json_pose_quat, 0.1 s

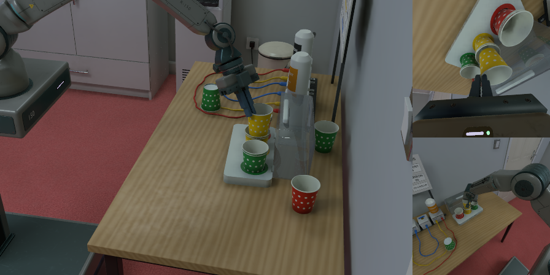R 781 34 169, 45 -25 -86, 68 72 15, 3. Base. Camera 857 -1207 856, -13 84 -53, 99 17 2
{"arm": {"position": [0.781, 0.034, 0.169], "rotation": [0.264, 0.376, 0.888, -0.027], "gripper": 0.003}, "base": [0.000, 0.000, 0.000]}

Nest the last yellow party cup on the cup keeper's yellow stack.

{"arm": {"position": [0.780, 0.035, 0.140], "rotation": [0.260, 0.376, 0.889, -0.030], "gripper": 0.000}}
